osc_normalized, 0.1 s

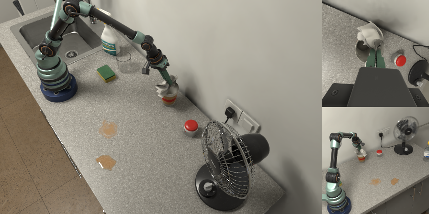R 562 -5 153, 41 0 -91, 79 -50 35, 2. Camera 633 -862 1081, -7 60 -79, 99 14 1

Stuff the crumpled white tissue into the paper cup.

[-0.002, 0.000, -0.075, -0.001, 0.044, -0.001, 1.00]
